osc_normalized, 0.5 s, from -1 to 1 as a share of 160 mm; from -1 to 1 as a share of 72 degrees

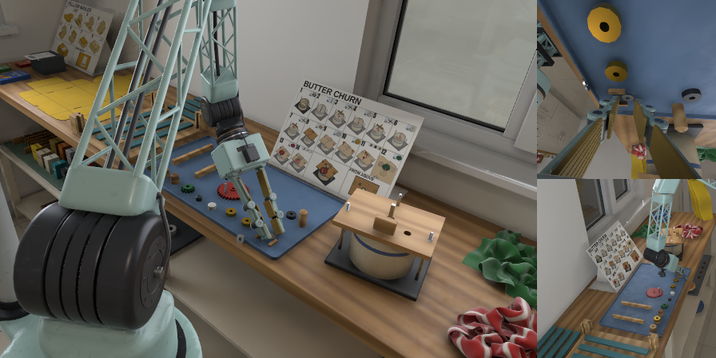R 537 128 32, -14 -69 -71, 98 -20 0, 30. Base. Camera -148 -395 716, 67 53 -53, 65 -76 7

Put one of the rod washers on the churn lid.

[0.003, 0.001, 0.000, -0.001, -0.004, -0.001, 0.77, 0.000, 0.000, 0.000]
